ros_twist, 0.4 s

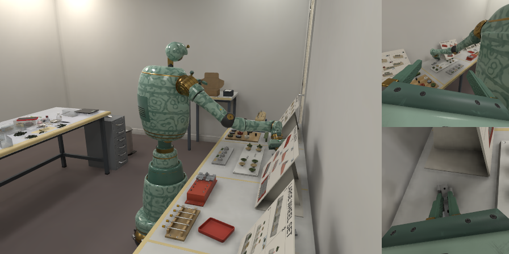R 396 -704 829, -29 -60 -75, -90 43 0, 13. L 361 106 1157, -10 -99 -7, -96 11 -25, 110. Base. Camera -808 -1704 1469, 49 82 -28, 86 -52 -1

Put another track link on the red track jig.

right_twist: {linear: {x: 0.024, y: 0.080, z: 0.097}, angular: {x: -0.01, y: 0.00, z: 0.29}}
right_gripper: {position: 0.000}
left_twist: {linear: {x: 0.000, y: 0.000, z: 0.000}, angular: {x: 0.00, y: 0.00, z: 0.00}}
left_gripper: {position: 0.110}
cmd_vel: {linear: {x: 0.000, y: 0.000}, angular: {z: 0.000}}
